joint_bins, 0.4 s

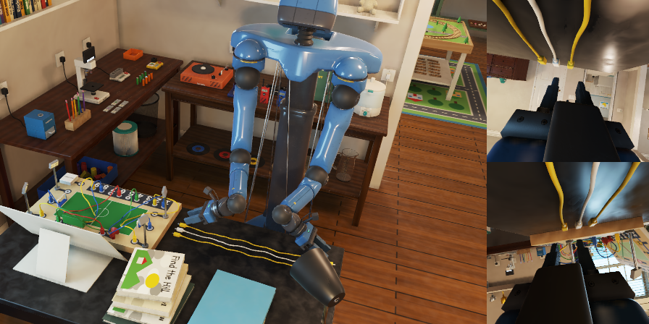R joints -15 21 75 -59 -102 -90, 566 -278 58, 7 -85 -53, 100 8 0, 35. L joints -15 21 76 -58 -104 -90, 558 279 58, 5 84 -53, -100 6 0, 35. Torso joints 597. Base. Camera 1932 271 1306, -81 -21 -55, -29 95 8

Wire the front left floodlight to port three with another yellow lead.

134 132 112 130 132 140 56 134 133 111 131 131 142 54 128 128 128 128
